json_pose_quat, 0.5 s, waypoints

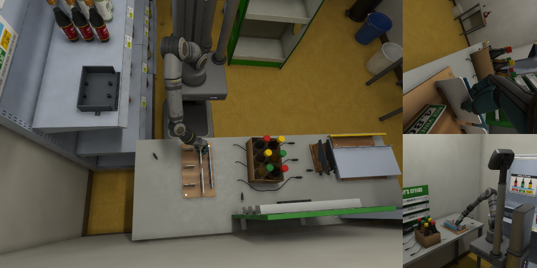R 498 14 65, 41 4 -91, 0 100 4, 0, tips 13 33 105, 18 45 106, 3 45 106. Base. Camera 782 -100 1098, -34 11 -93, 7 99 9
{"arm": {"position": [0.498, 0.014, 0.065], "rotation": [0.209, 0.004, 0.978, 0.020], "gripper": 0.000, "thumb": [0.013, 0.033, 0.105], "index": [0.018, 0.045, 0.106], "middle": [0.003, 0.045, 0.106]}, "base": [0.000, 0.000, 0.000]}

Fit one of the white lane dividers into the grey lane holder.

{"arm": {"position": [0.498, 0.012, 0.104], "rotation": [0.206, 0.026, 0.978, 0.018], "thumb": [0.013, 0.036, 0.104], "index": [0.018, 0.043, 0.106], "middle": [0.003, 0.044, 0.105]}}
